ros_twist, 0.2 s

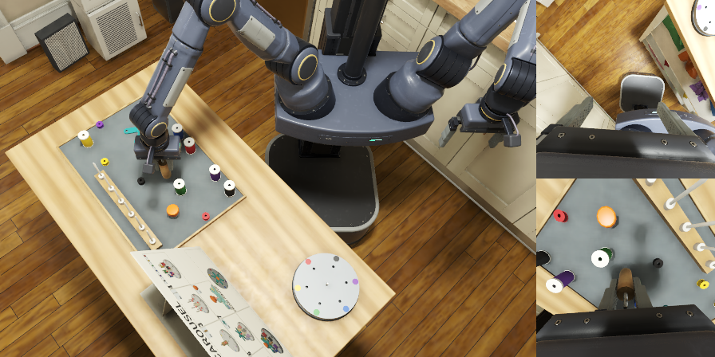R 280 -542 82, 0 0 -100, 2 -100 0, 25. L 319 204 295, 0 0 -100, 0 -100 0, 110. Base. Camera 874 -314 1185, -45 5 -89, 1 100 5

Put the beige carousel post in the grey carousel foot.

right_twist: {linear: {x: 0.051, y: 0.071, z: 0.187}, angular: {x: 0.02, y: 0.00, z: 0.48}}
right_gripper: {position: 0.000}
left_twist: {linear: {x: -0.002, y: 0.002, z: 0.000}, angular: {x: 0.00, y: 0.00, z: 0.00}}
left_gripper: {position: 0.110}
cmd_vel: {linear: {x: 0.000, y: 0.000}, angular: {z: 0.00}}
